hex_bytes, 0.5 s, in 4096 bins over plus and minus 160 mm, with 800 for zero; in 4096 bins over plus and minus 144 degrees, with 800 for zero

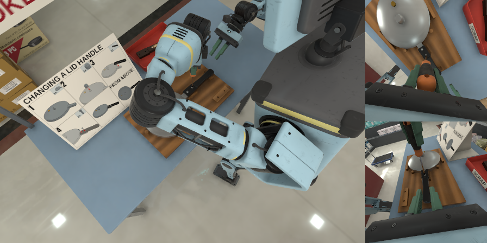R 135 824 619, -57 54 -62, -73 0 68, 20. L 39 759 510, 0 100 -1, 4 1 100, 33. Base. Camera 952, 0 94 35, 100 0 0

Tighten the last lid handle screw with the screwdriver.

800800800800800800D2480380382F8008027FAFEE800800800
